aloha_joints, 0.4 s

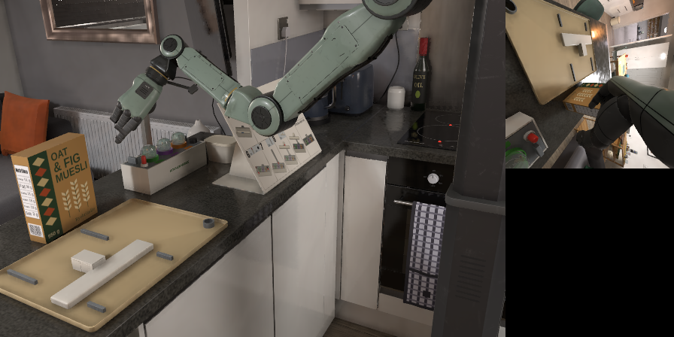R joints 6 41 79 39 -94 -114, 794 46 217, 64 1 -77, -21 96 -17, 37, tips 20 17 148, 20 95 150, 8 52 89, -14 48 79. Torso joints 773. Base. Camera -173 976 603, 48 -80 -37, -86 -50 -4
[0.113, 0.708, 1.371, 0.674, -1.641, -1.983, 0.32, 0.020, 0.017, 0.148, 0.020, 0.095, 0.150, 0.008, 0.052, 0.089, -0.014, 0.048, 0.079, 0.773, 0.000, 0.000, 0.000]

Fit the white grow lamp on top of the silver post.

[-0.022, 0.561, 1.557, 0.617, -1.604, -1.846, 0.32, 0.020, 0.017, 0.148, 0.020, 0.094, 0.150, 0.007, 0.052, 0.089, -0.014, 0.048, 0.079, 0.773, 0.000, 0.000, 0.000]
